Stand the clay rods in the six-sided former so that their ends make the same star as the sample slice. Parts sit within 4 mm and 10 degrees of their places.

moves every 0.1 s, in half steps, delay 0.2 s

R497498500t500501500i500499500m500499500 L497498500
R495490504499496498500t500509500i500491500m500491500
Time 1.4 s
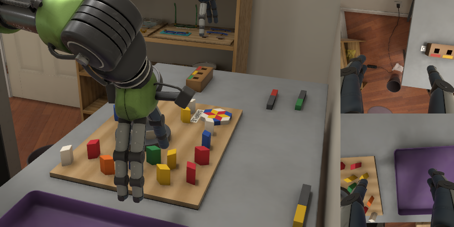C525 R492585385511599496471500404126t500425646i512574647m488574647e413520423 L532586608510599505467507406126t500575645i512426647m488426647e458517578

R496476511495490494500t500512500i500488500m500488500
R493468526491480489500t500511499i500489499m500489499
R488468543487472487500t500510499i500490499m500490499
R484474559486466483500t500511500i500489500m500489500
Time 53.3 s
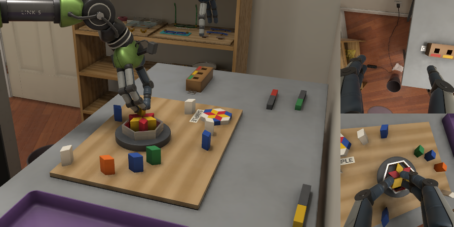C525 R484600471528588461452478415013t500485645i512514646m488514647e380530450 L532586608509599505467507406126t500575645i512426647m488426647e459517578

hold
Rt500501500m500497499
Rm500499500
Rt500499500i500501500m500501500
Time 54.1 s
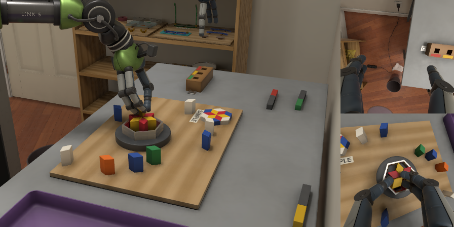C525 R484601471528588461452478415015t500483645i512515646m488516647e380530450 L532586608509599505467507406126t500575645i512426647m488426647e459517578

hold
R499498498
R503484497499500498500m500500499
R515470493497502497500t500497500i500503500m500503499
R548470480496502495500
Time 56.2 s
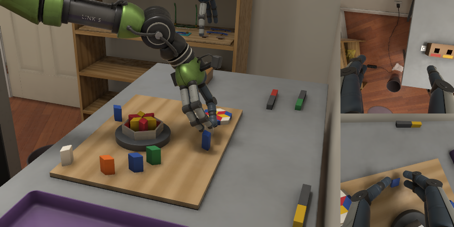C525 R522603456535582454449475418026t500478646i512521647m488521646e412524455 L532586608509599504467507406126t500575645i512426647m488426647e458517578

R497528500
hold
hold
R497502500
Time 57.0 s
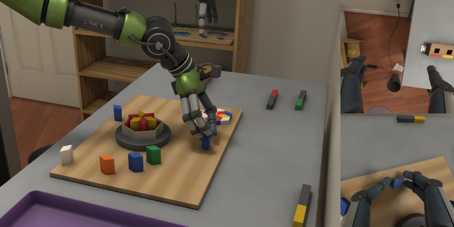C525 R522608456535582454449475418025t500478646i512521647m488521646e415523455 L532586608509599505467507406126t500575645i512426647m488426647e458517578

Rm500496500
Rt500503499m500498500
R497496500i500499499
R496480498t500503499i500498499m500497499
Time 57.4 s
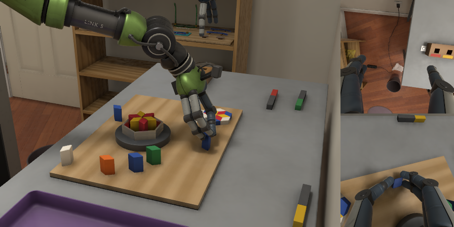C525 R522608456534582454449475418013t500485646i512514647m488516647e415523455 L532586608509599505467507406126t500575645i512426647m488426647e458517578

R493458501
R478432508
R457418517
R430420528498502501500
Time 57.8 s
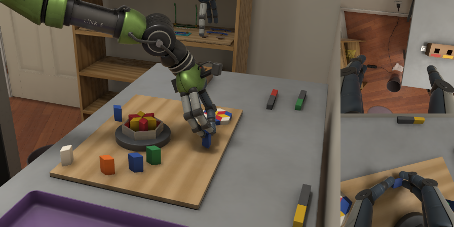C525 R522607456534582454449475417011t500486645i512512646m488516647e414523455 L532586608509599505467507406126t500575645i512426647m488426647e458517578

R408436535
R393458542
R389478543500502503500
R399496540
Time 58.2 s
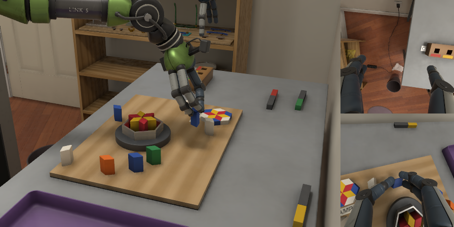C525 R515595459534582454449475418011t500486645i512512646m488516647e402527454 L532586608509599504467507406126t500575645i512426647m488426647e458517578

R417508533500500503500
R445510521498500501500
hold
hold
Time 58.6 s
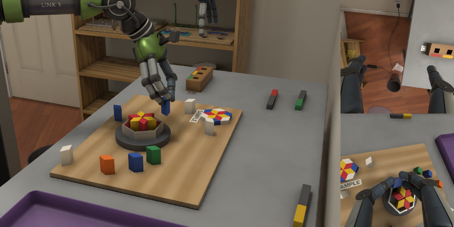C525 R497592467533582454449474418011t500486645i512512646m488516647e388530452 L532586608509599504467507406126t500575645i512426647m488426647e459517578

hold
hold
R497502500498502501500
R497506500497504503500
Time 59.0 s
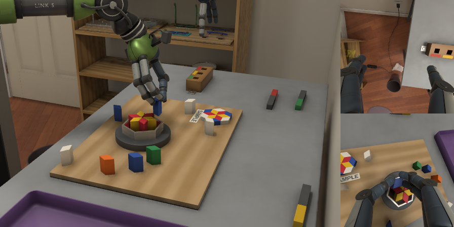C525 R494593468533582453449474418011t500486645i512512646m488516647e386530452 L532586608509599505467507406126t500575645i512426647m488426647e459517578

R496510501
R496514501
R494516499
R492518499
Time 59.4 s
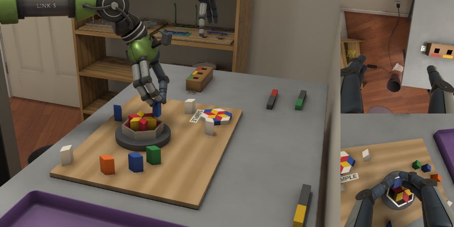C525 R494594468531582452448472419011t500486645i512512646m488516647e387530452 L532586608509599505467507406126t500575645i512426647m488426647e459517578

R492520499
R493520498
R496520498
R499520498
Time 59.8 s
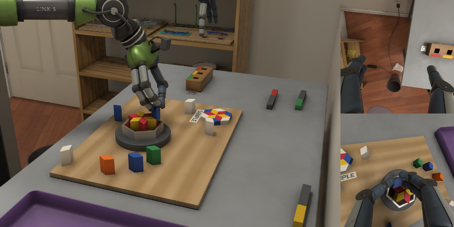C525 R493597469531582452448472420011t500486645i512512646m488516647e387530452 L532586608509599505467507406126t500575645i512426647m488426647e459517578

R499516498
hold
hold
R497500500
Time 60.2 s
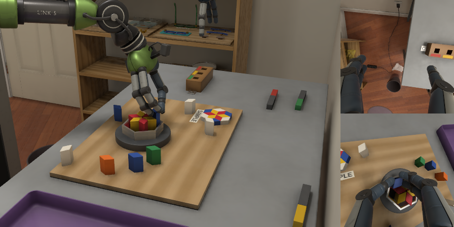C525 R493601469531582451448472420011t500486645i512512646m488516647e387530452 L532586608509599505467507406126t500575645i512426647m488426647e459517578

hold
hold
Rt500501500m500498499
Rt500500501m500499500
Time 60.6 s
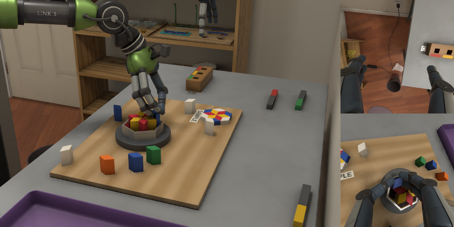C525 R493601469531582452448472419011t500486645i512512646m488516647e387530452 L532586608509599505467507406126t500575645i512426647m488426647e459517578

Rt500498500i500502500m500502500
Rt500497499i500503500m500503500
Rt500497499i500504500m500503500
Rt500497500
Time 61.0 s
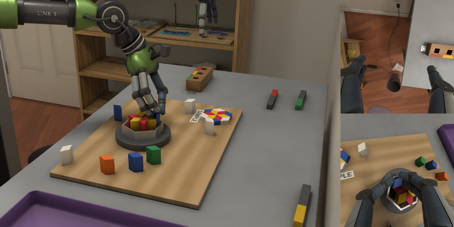C525 R493601469531582452448472419013t500485646i512512646m488517647e387530453 L532586608509599505467507406126t500575645i512426647m488426647e459517578

Ri500503501m500499500
Rm500499500
R497486500i500502501
R497464500
R492454478503500500500
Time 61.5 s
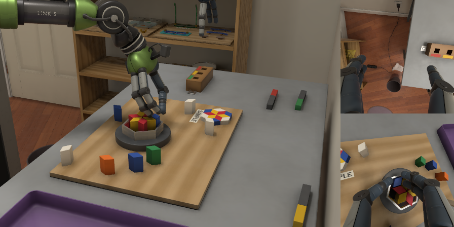C525 R493601469531582452448472419019t500482645i512517646m488518647e387530453 L532586608509599505467507406126t500575645i512426647m488426647e459517578

R484462441508500504500
R476480404513498507500
R471496377516498510500
R469510366516496510500
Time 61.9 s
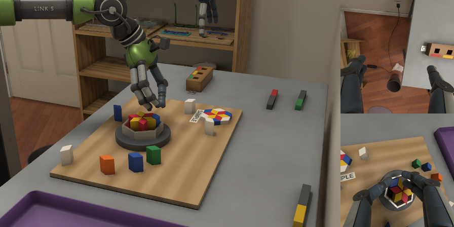C525 R492595466530583453448473419019t500482645i512517647m488518647e385530451 L532586608509599504467507406126t500575645i512426647m488426647e459517578

R467522363515498509500
R470534376513498507500
R474540398512498506500
R481536428
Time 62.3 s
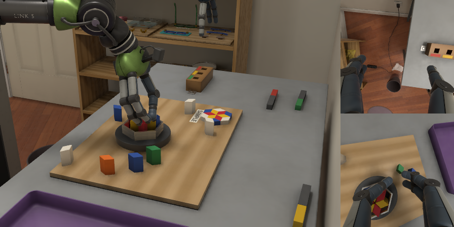C525 R487596446526588461451478416019t500482645i512517647m488518647e378530450 L532586608509599504467507406126t500575645i512426647m488426647e459517578

R487524459504500502500
R494512479501500502500
hold
R497500497
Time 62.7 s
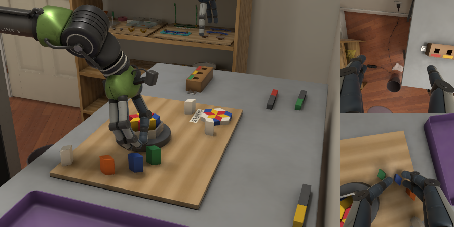C525 R484602433524591466452481414019t500482645i512517647m488518647e378530450 L532586608509599504467507406126t500575645i512426647m488426647e459517578

hold
hold
R499512498
R497524497
R497530497
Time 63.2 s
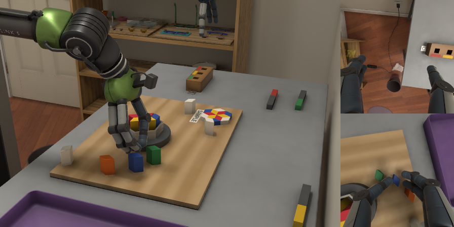C525 R484603432524591467452481414019t500482645i512517647m488518647e379530450 L532586608509599505467507406126t500575645i512426647m488426647e459517578

R497530497
R497520500
R497512500
hold
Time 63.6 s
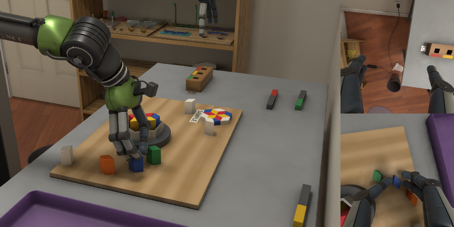C525 R484608431524591466452481414019t500482645i512517647m488518647e380530449 L532586608509599505467507406126t500575645i512426647m488426647e459517578

Rt500504500i500496500m500495500
Rt500502499i500498499m500497499
Rt500503499i500497499m500497499
Rt500501500i500499500
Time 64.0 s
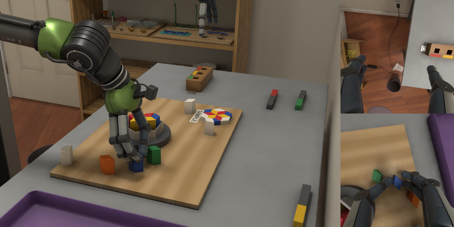C525 R484609432524591466452481414016t500483645i512516647m488516647e380530449 L532586608509599504467507406126t500575645i512426647m488426647e459517578

R497494500t500502500i500498500m500498500
R497478500500496500500
R497460503500492500500
R496444514500480500500m500497499
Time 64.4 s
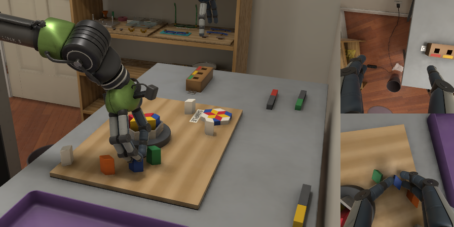C525 R484608432524591467452481414013t500484645i512514646m488515647e380530449 L532586608509599505467507406126t500575645i512426647m488426647e459517578

R493436526500470500500
R491440540501460502500
R489450550501456502500t500502499
R489462557501454502500
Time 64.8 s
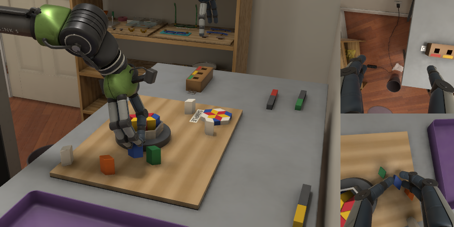C525 R484600434527591469462481409012t500485645i512513646m488515647e378530450 L532586608509599505467507406126t500575645i512426647m488426647e459517578

R488470561500454500500
R487476564498454501500
R487480567500454500500
R487486570500454500500
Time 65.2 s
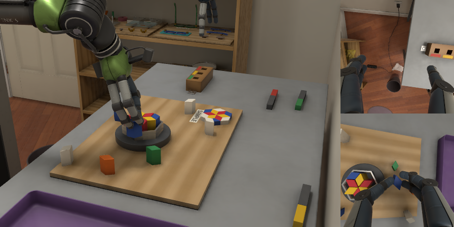C525 R482594444534591477486481403012t500485645i512513646m488515647e376530450 L532586608509599505467507406126t500575645i512426647m488426647e459517578

R487490570500454500500
R488492571500454500500
R488496571501454502500
R488500571501454502500
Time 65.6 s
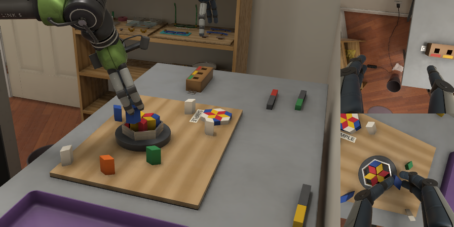C525 R481592454538591484508480402012t500485645i512513646m488515647e375530450 L532586608509599505467507406126t500575645i512426647m488426647e459517578

R487504570501454502500
R487508567500456500500
R486510560500458500500
R490510542500470500500
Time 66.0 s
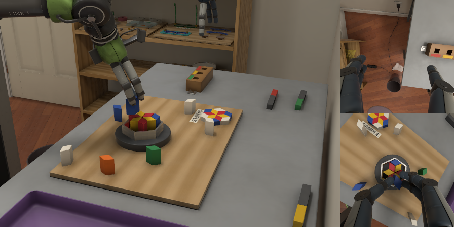C525 R480592467540591496536480409012t500485645i512513646m488515647e377530449 L532586608509599505467507406126t500575645i512426647m488426647e459517578

hold
hold
hold
R497498500
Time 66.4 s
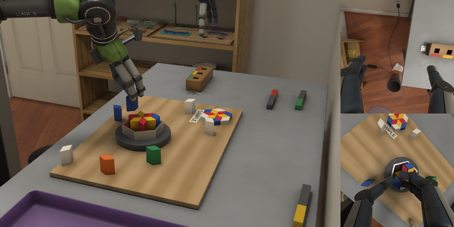C525 R479593474540591501549480415012t500485645i512513646m488515647e379530449 L532586608509599505467507406126t500575645i512426647m488426647e459517578

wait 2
R497502500
R497506500500498500500
R497510500
R499514498
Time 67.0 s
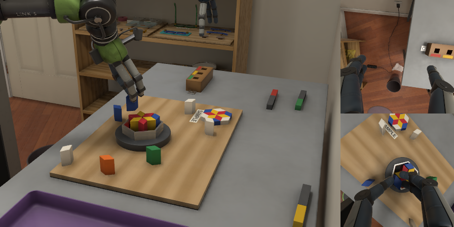C525 R478593474540591502550480416012t500485645i512513646m488515647e379530450 L532586608509599504467507406126t500575645i512426647m488426647e459517578

R502516496499500498500
R505518493
R503520495
R502520496
